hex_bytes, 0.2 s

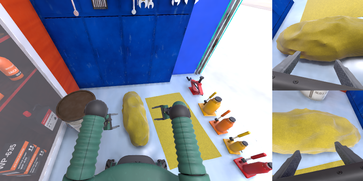R 170 858 504, -63 72 29, -16 -49 86, 91. L -168 858 439, 48 72 51, 17 49 -85, 91. Base. Head 0 47. Camera 1097, 0 73 68, 100 0 0

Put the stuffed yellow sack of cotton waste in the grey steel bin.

6E46D599C8008008002BD6EC91C9AB80F80780A2B8800800800800800
